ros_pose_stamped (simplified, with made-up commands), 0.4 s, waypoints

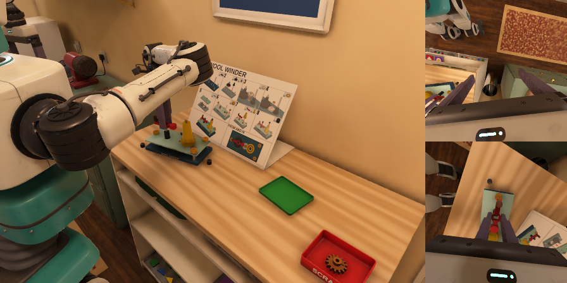R 529 -39 949, 0 0 -100, 100 -1 0, 26. L 363 369 1133, 0 0 -100, 0 100 0, 128. Base. Camera -193 -625 1454, 74 40 -54, 46 -89 -3
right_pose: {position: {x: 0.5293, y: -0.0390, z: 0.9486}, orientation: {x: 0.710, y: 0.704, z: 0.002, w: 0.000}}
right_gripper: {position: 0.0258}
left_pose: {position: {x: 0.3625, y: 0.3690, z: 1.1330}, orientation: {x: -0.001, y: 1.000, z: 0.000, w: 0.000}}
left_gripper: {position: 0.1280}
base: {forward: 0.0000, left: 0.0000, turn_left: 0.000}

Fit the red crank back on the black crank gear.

right_pose: {position: {x: 0.5292, y: -0.0391, z: 0.9390}, orientation: {x: 0.709, y: 0.705, z: 0.002, w: 0.000}}
right_gripper: {position: 0.0000}
